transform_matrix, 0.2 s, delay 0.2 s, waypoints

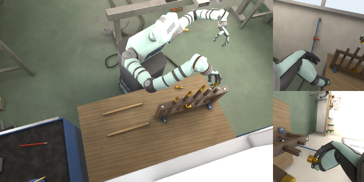R 637 12 367, 69 -14 -71, 14 99 -5, 15, tips 11 24 105, 19 52 104, 4 52 103. L 409 387 255, 23 -84 -50, -97 -26 0, 56, tips 13 -5 104, 18 -74 106, 4 -74 105. Base. Camera 710 -614 1224, -33 26 -91, 60 80 1
right matrix: -0.705 0.144 0.694 0.637 0.068 0.988 -0.136 0.012 -0.706 -0.049 -0.707 0.367; gripper: 0.015; thumb: 0.011 0.024 0.105; index: 0.019 0.052 0.104; middle: 0.004 0.052 0.103
left matrix: 0.131 -0.965 0.226 0.409 -0.483 -0.261 -0.836 0.387 0.866 0.001 -0.501 0.255; gripper: 0.056; thumb: 0.013 -0.005 0.104; index: 0.018 -0.074 0.106; middle: 0.004 -0.074 0.105
base: 0.000 0.000 0.000

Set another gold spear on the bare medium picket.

right matrix: -0.711 0.139 0.689 0.633 0.066 0.989 -0.132 0.010 -0.700 -0.048 -0.713 0.352; gripper: 0.002; thumb: 0.011 0.038 0.102; index: 0.019 0.047 0.102; middle: 0.004 0.047 0.101
left matrix: 0.125 -0.966 0.224 0.409 -0.492 -0.257 -0.832 0.387 0.861 -0.006 -0.508 0.255
base: -0.001 0.000 0.000
